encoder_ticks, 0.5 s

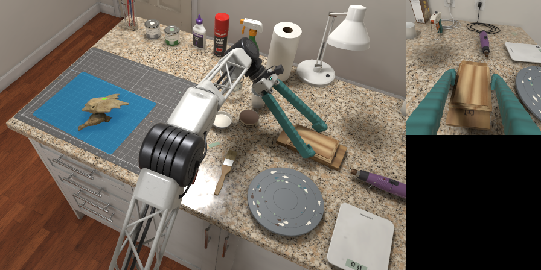R joints -3 44 59 128 -87 104, 1072 -277 958, -6 -79 -61, -100 7 0, 114. Torso joints 185. Camera 192 -241 1951, 56 26 -78, 44 -90 2
2018,2552,2719,3502,1053,3237,114,185

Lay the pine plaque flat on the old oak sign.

2019,2551,2722,3507,1058,3238,127,185
